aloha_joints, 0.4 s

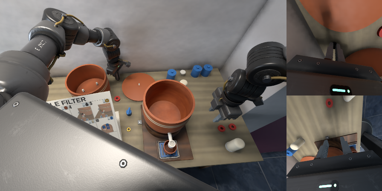R joints 101 17 -116 112 -65 1 63, 460 -130 193, 0 0 -100, -87 -50 0, 39. L joints 80 37 -123 62 -51 10 31, 569 435 25, 0 0 -100, -100 0 0, 9. Torso joints 735. Base. Head 26 57. Camera 113 30 717, 49 23 -84, 43 -90 0
[1.394, 0.650, -2.146, 1.085, -0.897, 0.171, 0.533, 0.08, 1.756, 0.293, -2.022, 1.953, -1.137, 0.021, 1.105, 0.35, 0.735, 0.000, 0.000, 0.000, 0.448, 1.000]

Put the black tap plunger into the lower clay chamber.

[1.451, 0.681, -2.134, 1.152, -0.945, 0.159, 0.545, 0.06, 1.756, 0.294, -2.022, 1.954, -1.137, 0.021, 1.105, 0.35, 0.735, 0.000, 0.000, 0.000, 0.447, 1.000]
